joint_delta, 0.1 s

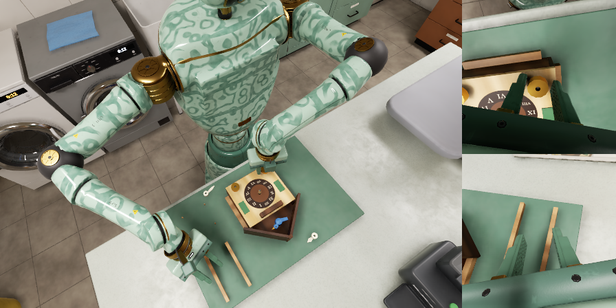R joints 93 75 -100 107 -117 43 4, 547 -357 97, 60 25 -76, 39 -92 0, 39. L joints 111 -1 -111 99 -102 81 -128, 372 -59 86, 1 1 -100, 36 93 1, 36. Torso joints 336. Base. Camera 616 -284 808, -43 19 -88, 52 85 -7

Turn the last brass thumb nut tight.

R499499499499500498501500 L476511522503468528789500 T501 B500500500
